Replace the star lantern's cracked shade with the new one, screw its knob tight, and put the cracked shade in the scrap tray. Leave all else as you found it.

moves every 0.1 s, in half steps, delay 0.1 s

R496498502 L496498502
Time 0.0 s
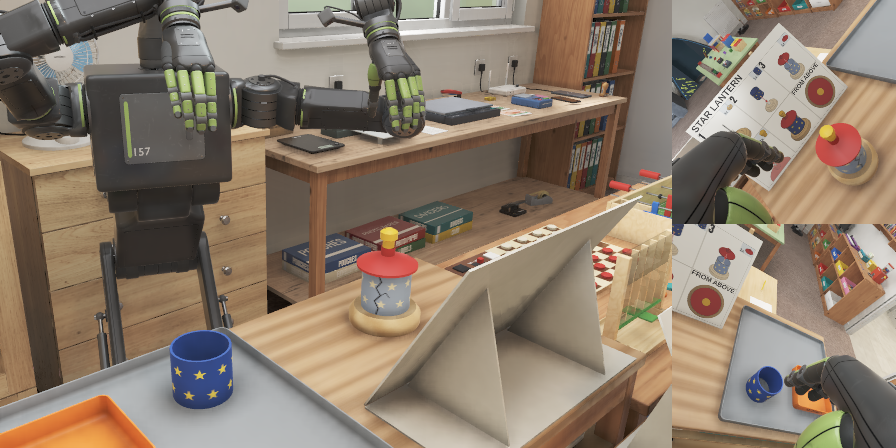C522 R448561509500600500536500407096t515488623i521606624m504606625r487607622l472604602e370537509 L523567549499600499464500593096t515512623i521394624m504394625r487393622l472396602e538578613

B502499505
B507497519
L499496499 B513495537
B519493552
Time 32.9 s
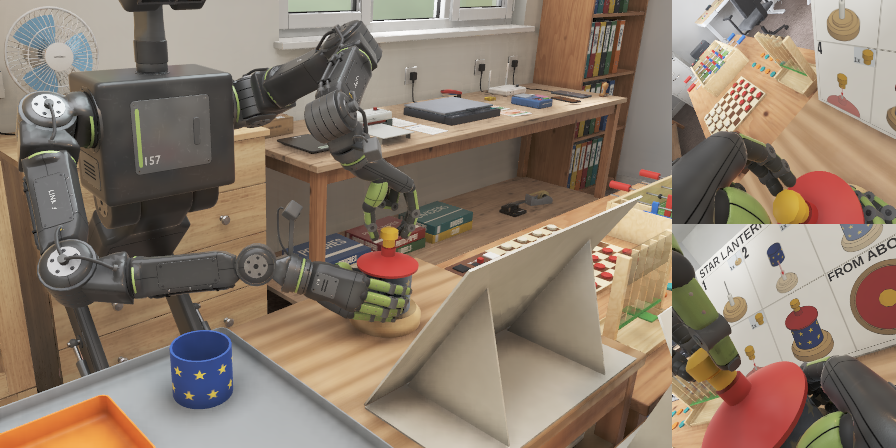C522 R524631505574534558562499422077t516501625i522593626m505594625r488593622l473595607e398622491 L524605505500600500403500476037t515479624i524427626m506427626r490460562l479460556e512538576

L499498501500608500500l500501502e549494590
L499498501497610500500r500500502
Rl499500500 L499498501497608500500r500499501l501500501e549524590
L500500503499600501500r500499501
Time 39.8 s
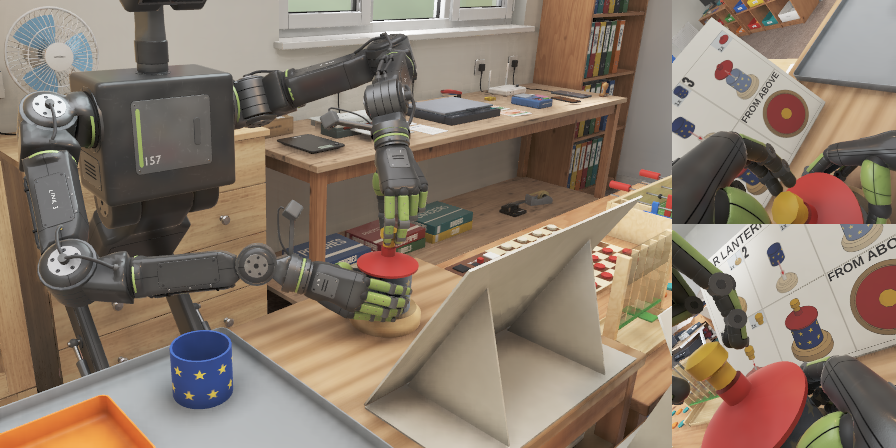C522 R524631505574534558562499422077t516501625i522593626m505594626r488593622l473594607e398622491 L524605505501600500493500600037t515479624i524428625m506427625r490460566l479461559e530552605

L501500501500582500500e518588484
L501500501500586500500e508590461
L501500501500596500500e495572434
L499502501499596501500
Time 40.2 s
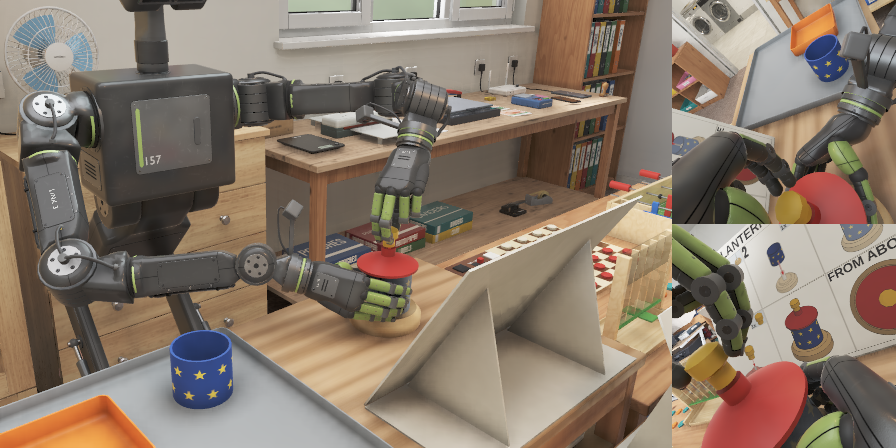C522 R524631505574534558562500422077t516501625i522593626m506593626r488592622l473594607e398622491 L525605505500600500556500583037t515479624i524428625m506427625r490460566l479461559e532569597

L496498499499560501500
hold
hold
hold
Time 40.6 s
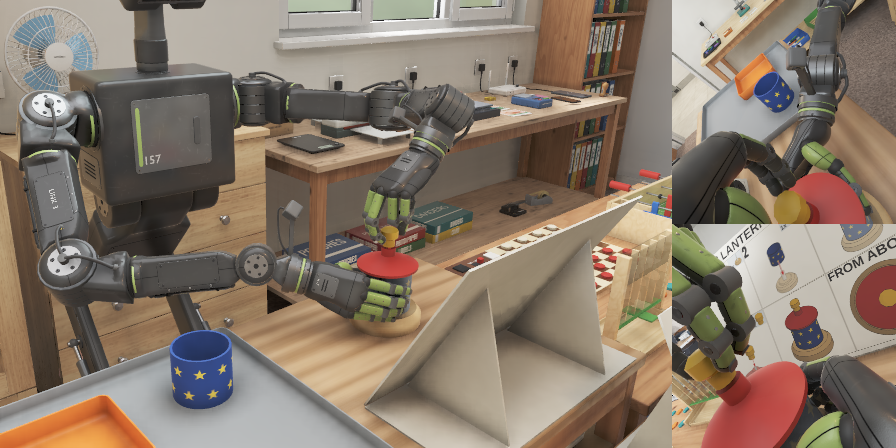C522 R524631505574534558562499422077t516501625i522593626m506593626r488592622l473595607e398622492 L524605505499600500576501565037t515479624i524428625m506427625r490460566l479461559e530571591

Lt500493500i500507500m500507500
Lt500498500i500501500m500501500
L500498500500498500500t501492499i499504500m500504499r500499498l500500499
L499498501500494500500t500496500i500505500m500505500r500499500l500500501
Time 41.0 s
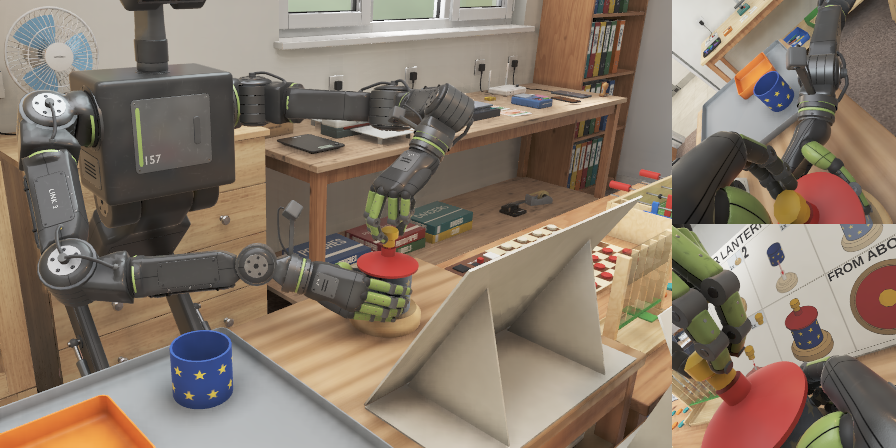C522 R524631505574534558562500422077t516501625i522593626m506593626r488592622l473595607e398622492 L524605505499600500576501565029t515475624i524431625m506430625r490460566l479461559e530571591

L499498501500488500500i500505500m500505500l500500501
L497498500500484500500t500503500i500499500m500504500r500500501
L499498501500474500500t501494499i499503499m500502499l500500499
L499498501501462499500t502486496i499506498m500504498r500500497l500500497
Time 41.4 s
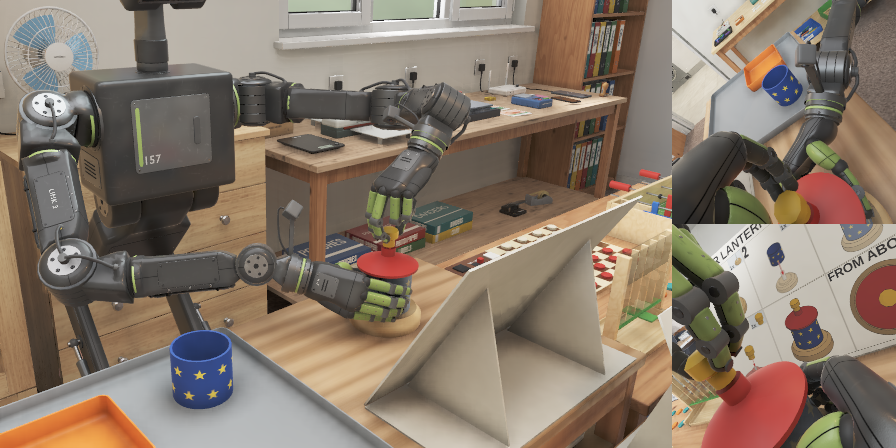C522 R524631505574534558562500422077t516501625i522593626m506593626r488592622l473595607e398622492 L524605505499600500566501575026t515474624i524433625m506434625r490459566l479461560e531571594

L499498501501442499500t503480495i499510498m500507497l501500497e509480546
L500498500499420499500t502482495r500500497
L497496500499412499500i499510497m499508497r500500497l501499497e505466545
L497498500500414500500
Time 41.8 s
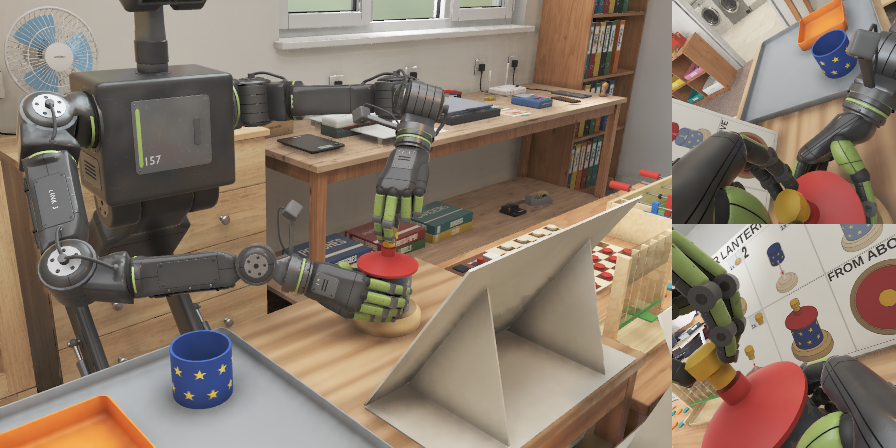C522 R524631505574534558562499422077t516501625i522593626m506594626r488592622l473595607e398622491 L524605506501600500518500598023t515472624i524434626m507434625r490459562l479461556e533566604

L499498499499414501500i498510497r500500497l500500498
L499498499500414500500r500500497l500500498e491458492
Ri499482500m499492499l499501500 L499498499501414501500
L499498499501406501500t503482495r500499497l500499498e482460454
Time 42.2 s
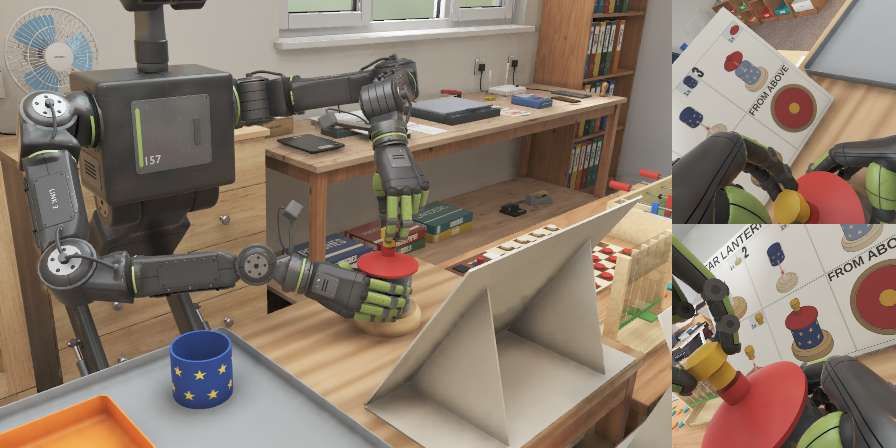C522 R524631505574534558562499422077t516501625i522593626m505594625r488593622l473595607e398622491 L524605506500600500455500590023t515472624i524434625m506434625r491459559l479460553e531558603

L499498499500398500500
L497498497501392499500
Rl498505498 L499498499501388499500r499499499l500499499e460478407
L499498499503390500500
